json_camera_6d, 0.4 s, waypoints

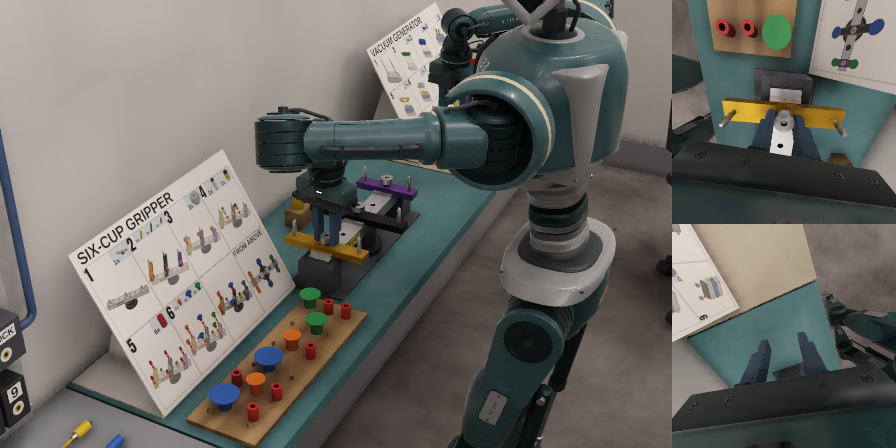R 263 -245 2113, 1 86 51, 79 30 -53, 39. L -18 23 1794, 0 86 50, -81 -29 50, 25. Base. Camera 1027, 0 -86 -50
{"right": {"position": [0.263, -0.245, 2.113], "rotation": [0.612, -0.406, 0.678, 0.791, 0.302, -0.533], "gripper": 0.039}, "left": {"position": [-0.018, 0.023, 1.794], "rotation": [-0.580, 0.411, -0.703, -0.814, -0.290, 0.503], "gripper": 0.025}, "base": [0.000, 0.000, 0.000]}

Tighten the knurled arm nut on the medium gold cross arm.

{"right": {"position": [0.263, -0.245, 2.112], "rotation": [0.612, -0.406, 0.678, 0.791, 0.303, -0.532], "gripper": 0.039}, "left": {"position": [-0.018, 0.024, 1.793], "rotation": [-0.993, 0.065, -0.101, -0.120, -0.500, 0.858], "gripper": 0.000}, "base": [0.000, 0.000, 0.000]}
